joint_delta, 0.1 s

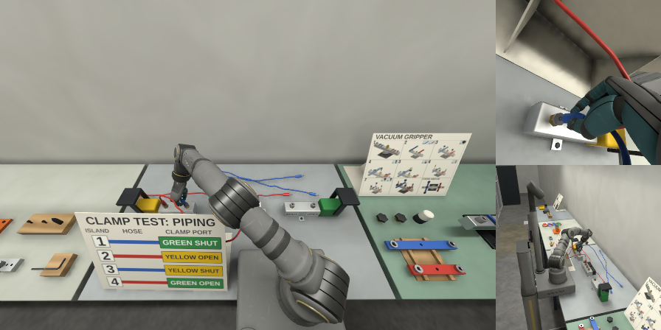R joints -58 54 -23 62 -129 -81 52, 353 419 99, 13 6 -99, -89 45 -9, 1, tips 9 30 103, 13 50 105, 5 38 52. Torso joints 581. Base. Camera 17 160 701, 66 -1 -75, -1 -100 0

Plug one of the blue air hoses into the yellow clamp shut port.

R501498498511497502495499t509531482i507467480m500499501 B500500500
